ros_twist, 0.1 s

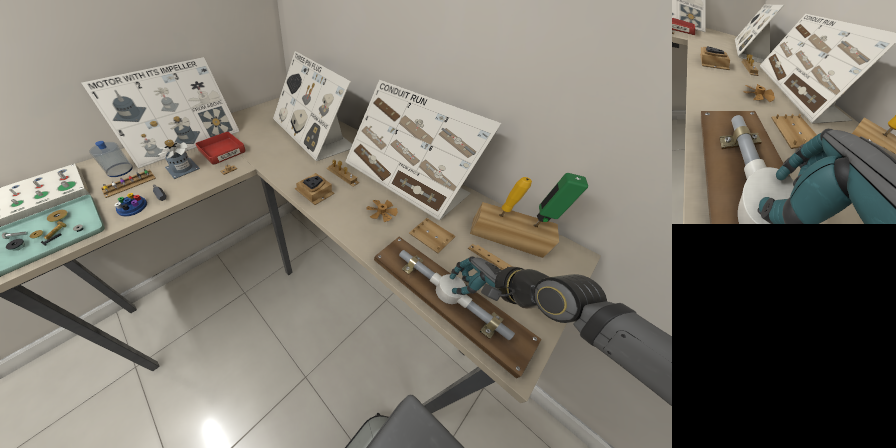R 393 247 64, -26 33 -91, 78 63 0, 12, tips 14 22 104, 13 58 105, 5 36 62. Base. Head 47 48. Camera -7 216 585, 46 49 -74, 73 -69 0

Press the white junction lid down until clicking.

twist: {linear: {x: 0.001, y: -0.004, z: -0.023}, angular: {x: 0.00, y: 0.00, z: 0.00}}
gripper: {position: 0.018}
thumb: {thumb_x: 0.003, thumb_y: -0.010, thumb_z: -0.001}
index: {index_x: 0.000, index_y: 0.000, index_z: 0.000}
middle: {middle_x: 0.000, middle_y: 0.000, middle_z: 0.000}
cmd_vel: {linear: {x: 0.000, y: 0.000}, angular: {z: 0.00}}
head: {pan: 0.00, tilt: 0.00}
